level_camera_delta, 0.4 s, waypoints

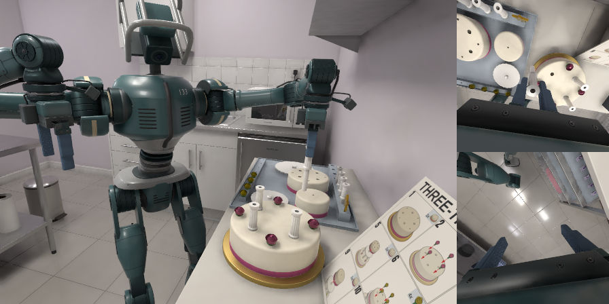R -361 185 511, 0 100 0, 76 0 -64, 110. L 232 199 660, 0 100 0, -27 1 -96, 23. Base. Camera 438, 1 30 95, 100 -4 0

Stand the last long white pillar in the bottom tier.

R500500500 L459507432499499500494 B500500500
